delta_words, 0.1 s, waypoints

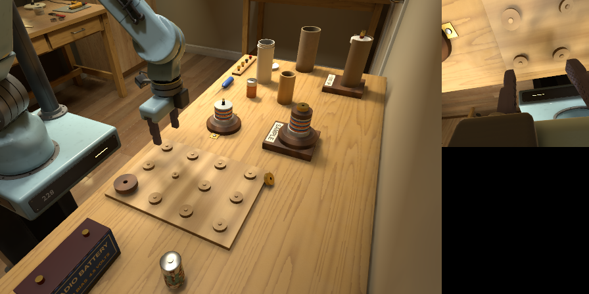R -119 380 555, 1 100 1, -45 1 -89, 59. Camera 473, -1 63 78, 100 2 0

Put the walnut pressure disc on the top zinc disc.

R left 60 down 20 near 80 tipaway 0
